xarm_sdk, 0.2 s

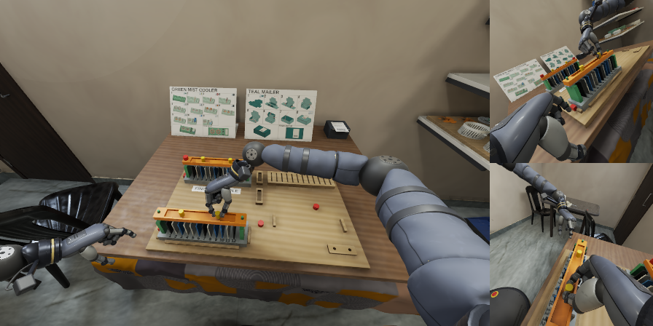R 461 14 949, -41 12 -90, 29 96 0, 4, tips 15 33 124, 16 58 126, 6 45 63, -10 43 56, -22 42 51. L 436 316 882, 2 -43 -90, -69 65 -32, 47, tips 15 -4 124, 15 -88 126, 6 -43 74, -10 -40 66, -22 -39 59. Base. Head -10 41. Camera 133 -14 1438, 74 -13 -66, -18 -98 0
right.set_servo_cartesian([461.0, 14.2, 949.3, 180.0, -25.6, 163.3])
right.set_gripper_position(31)
right.move_thumb(15.4, 32.9, 124.1)
right.move_index(16.0, 57.9, 125.7)
right.move_middle(6.4, 45.0, 62.8)
right.move_ring(-10.3, 42.8, 56.1)
right.move_little(-22.0, 41.8, 51.0)
left.set_servo_cartesian([435.7, 315.5, 881.8, -160.2, -16.3, -139.2])
left.set_gripper_position(412)
left.move_thumb(14.6, -4.4, 124.4)
left.move_index(14.5, -88.4, 125.5)
left.move_middle(6.2, -43.4, 74.0)
left.move_ring(-9.9, -40.2, 65.9)
left.move_little(-21.6, -39.2, 59.4)
base.move(0.0, 0.0, 0.0)
head.move(-10.2, 41.3)

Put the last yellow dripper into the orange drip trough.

right.set_servo_cartesian([460.0, 14.5, 945.2, 180.0, -25.7, 163.3])
right.set_gripper_position(2)
right.move_thumb(17.9, 49.8, 118.7)
right.move_index(18.7, 40.8, 119.1)
right.move_middle(6.4, 44.4, 62.9)
right.move_ring(-10.4, 43.1, 56.0)
right.move_little(-21.4, 41.4, 51.1)
left.set_servo_cartesian([435.6, 315.3, 882.0, -160.2, -16.3, -139.2])
left.set_gripper_position(413)
left.move_thumb(14.5, -4.5, 124.4)
left.move_index(14.6, -89.2, 125.5)
left.move_middle(6.2, -43.8, 73.5)
left.move_ring(-9.9, -40.2, 65.5)
left.move_little(-21.4, -39.2, 59.4)
